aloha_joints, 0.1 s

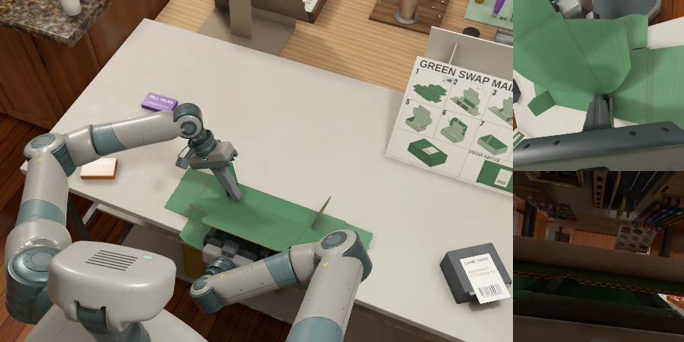R joints 72 -5 -128 110 -7 -111 124, 556 109 17, 97 14 -21, -14 99 0, 128. L joints 60 48 -64 101 92 -74 57, 591 182 39, -1 -50 -87, -20 85 -49, 0. Torso joints 671. Base. Camera -70 -307 1299, 49 31 -82, 52 -85 -1
[1.041, 0.832, -1.125, 1.763, 1.599, -1.294, 0.999, 0.00, 1.253, -0.084, -2.241, 1.913, -0.121, -1.931, 2.160, 1.00, 0.671, 0.000, 0.000, 0.000]

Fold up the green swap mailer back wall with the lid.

[1.026, 0.820, -1.130, 1.756, 1.604, -1.282, 1.002, 0.00, 1.248, -0.073, -2.232, 1.915, -0.090, -1.901, 2.157, 1.00, 0.669, 0.000, 0.000, 0.000]
